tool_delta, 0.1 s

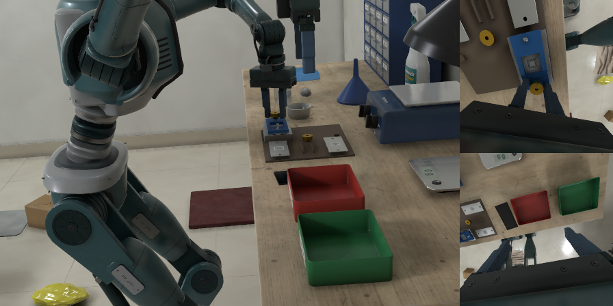R 115 255 1161, 0 100 0, 0 0 -100, 110. L 79 495 1632, 1 100 0, -91 1 42, 31. Base. Camera 549, -3 34 94, 100 8 0

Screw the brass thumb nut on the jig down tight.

R500500500 L500500501500500468490
